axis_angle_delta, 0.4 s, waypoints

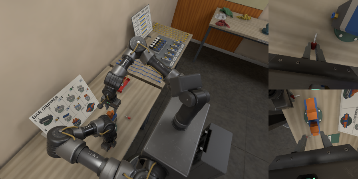R 442 -50 1021, 1 0 -100, 100 8 1, 48. L 349 102 848, 0 -1 -100, 3 -100 1, 17. Base. Camera 103 384 1886, 27 -59 -76, -86 -50 9

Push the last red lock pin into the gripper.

right position: -4.0 -7.0 -4.0; rotation: 0.00 0.00 1.00 37.5; gripper: 3.8
left position: 0.8 -5.3 5.0; rotation: 0.68 -0.21 -0.70 0.2; gripper: 1.0
base: 0.0 0.0 0.0
